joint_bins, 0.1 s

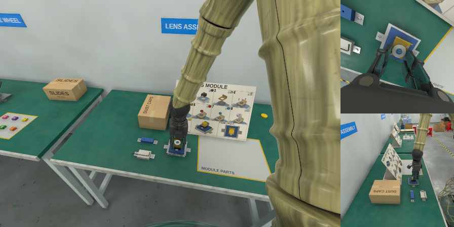R joints 142 4 9 127 -29 -18 47, 578 -173 67, 0 0 -100, -26 -97 0, 37. Torso joints 610. Base. Camera 132 -21 667, 73 -19 -65, -25 -97 0

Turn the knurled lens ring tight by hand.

128 130 129 128 122 127 118 0 128 128 128 128
